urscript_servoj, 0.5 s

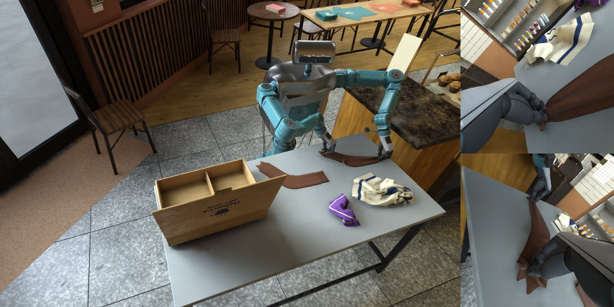R joints 101 9 -110 126 37 -76 96, 377 56 17, 0 0 -100, 84 54 0, 0, tips 15 39 126, 21 53 126, 4 52 126. L joints 114 68 -123 118 43 -49 72, 526 320 16, 0 1 -100, -100 0 0, 0, tips 16 -40 126, 26 -51 126, 4 -49 124. Torso joints 196. Base. Camera 1301 -846 1162, -68 22 -70, 32 95 -2
servoj([1.7577, 0.1530, -1.9191, 2.1965, 0.6526, -1.3334, 1.6829]) # right
rq_move(255) # right
set_thumb([0.015, 0.039, 0.126]) # right
set_index([0.021, 0.053, 0.126]) # right
set_middle([0.004, 0.052, 0.126]) # right
servoj([1.9858, 1.1930, -2.1533, 2.0627, 0.7578, -0.8541, 1.2502]) # left
rq_move(255) # left
set_thumb([0.016, -0.040, 0.126]) # left
set_index([0.026, -0.051, 0.126]) # left
set_middle([0.004, -0.049, 0.124]) # left
set_torso([0.196])
set_base([0.000, 0.000, 0.0000])

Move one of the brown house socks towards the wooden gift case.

servoj([1.7703, 0.1563, -1.9030, 2.2081, 0.6745, -1.3425, 1.6784]) # right
set_thumb([0.017, 0.064, 0.116]) # right
set_index([0.020, 0.038, 0.119]) # right
set_middle([0.005, 0.044, 0.122]) # right
servoj([2.0045, 1.2035, -2.1454, 2.0753, 0.7834, -0.8706, 1.2292]) # left
set_thumb([0.017, -0.066, 0.116]) # left
set_index([0.020, -0.037, 0.120]) # left
set_middle([0.005, -0.043, 0.122]) # left
set_base([0.000, 0.000, -0.0001])
